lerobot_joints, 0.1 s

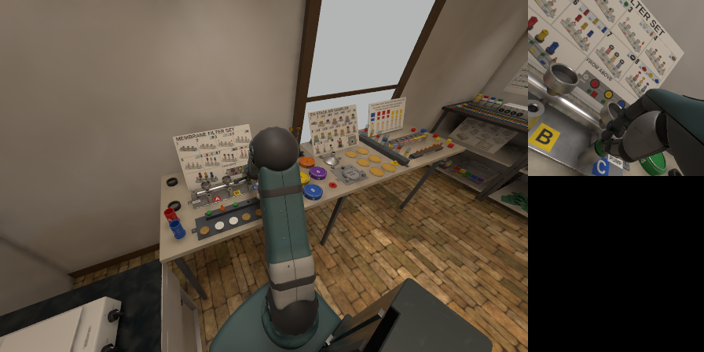R joints 26 28 113 -9 0, 604 -245 82, 18 -9 -98, 88 -43 20, 6, tips 15 39 125, 24 51 125, 6 69 125. Torso joints 549. Base. Head -38 41. Camera 5 122 709, 60 -47 -65, -62 -79 0
{"j1.pos": 25.8, "j2.pos": 28.1, "j3.pos": 112.7, "j4.pos": -9.1, "j5.pos": 0.0, "grip.pos": 6, "thumb_x.pos": 15.5, "thumb_y.pos": 39.2, "thumb_z.pos": 124.8, "index_x.pos": 24.1, "index_y.pos": 51.1, "index_z.pos": 125.2, "middle_x.pos": 6.5, "middle_y.pos": 69.3, "middle_z.pos": 125.4, "t1.pos": 548.9, "forward.pos": 0.0, "left.pos": 0.0, "turn_left.pos": 0.0, "pan.pos": -38.1, "tilt.pos": 40.8}

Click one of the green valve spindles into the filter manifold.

{"j1.pos": 25.7, "j2.pos": 29.9, "j3.pos": 112.4, "j4.pos": -10.1, "j5.pos": -0.1, "grip.pos": 0, "thumb_x.pos": 16.0, "thumb_y.pos": 46.8, "thumb_z.pos": 121.8, "index_x.pos": 22.6, "index_y.pos": 47.6, "index_z.pos": 123.7, "middle_x.pos": 6.5, "middle_y.pos": 64.8, "middle_z.pos": 123.9, "t1.pos": 548.3, "forward.pos": 0.0, "left.pos": 0.0, "turn_left.pos": 0.0, "pan.pos": -38.0, "tilt.pos": 40.7}
